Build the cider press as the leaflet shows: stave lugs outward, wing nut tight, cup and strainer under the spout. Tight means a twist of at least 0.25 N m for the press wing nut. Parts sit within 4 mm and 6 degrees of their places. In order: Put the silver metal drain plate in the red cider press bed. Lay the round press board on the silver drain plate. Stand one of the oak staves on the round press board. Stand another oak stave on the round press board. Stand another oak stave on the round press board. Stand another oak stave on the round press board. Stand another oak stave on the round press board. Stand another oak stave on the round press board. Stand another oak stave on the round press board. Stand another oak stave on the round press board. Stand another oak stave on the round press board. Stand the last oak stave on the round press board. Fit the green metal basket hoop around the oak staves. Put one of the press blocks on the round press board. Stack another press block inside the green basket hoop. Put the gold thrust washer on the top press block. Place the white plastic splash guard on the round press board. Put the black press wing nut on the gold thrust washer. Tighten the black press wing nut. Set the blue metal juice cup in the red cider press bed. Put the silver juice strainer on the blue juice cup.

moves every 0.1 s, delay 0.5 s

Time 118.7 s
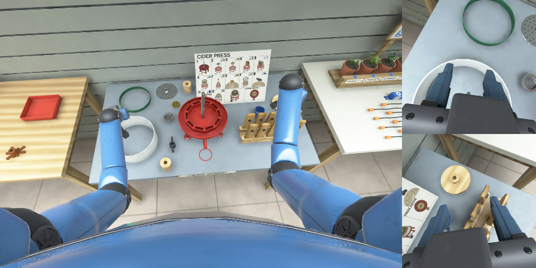C561 R604671389548576543567500426065e561641287 L401700383479578560595500532050e436646272

B534501476
B534501476
B533501475
R500500500 B532501476
B531501478
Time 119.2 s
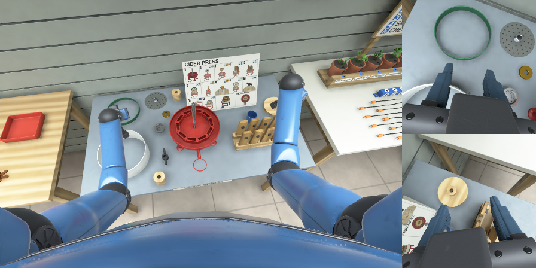C561 R604671389548577543567500426065e561641287 L401700383479578560595500533050e436646272

B529501479
B526501481
B522501484
B518501487
B514501489
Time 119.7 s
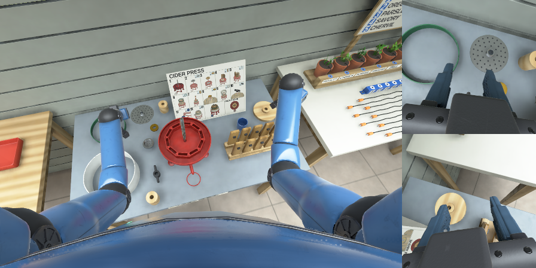C561 R604671389548577543567500426065e561640286 L401700383479578560595500533050e436646271

B510500493
B505500497
hold
hold
hold
